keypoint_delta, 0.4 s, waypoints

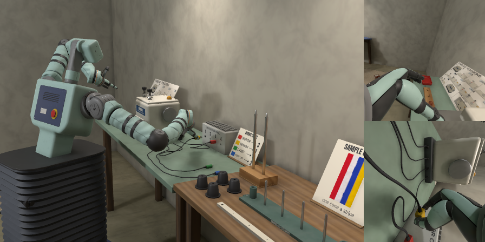R 75 553 1907, 63 72 30, -45 1 89, 7, tips 13 24 105, 13 51 105, 6 38 53. L -408 334 2203, 66 51 54, 64 -1 -77, 81, tips 13 10 103, 18 -89 104, 3 -89 105. Base. Camera 613, 0 24 97, 100 0 0

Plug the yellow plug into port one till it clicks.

R489513572497500507503499494t501515496i502487495m500500500 L499501500502497500501499500 B500500500
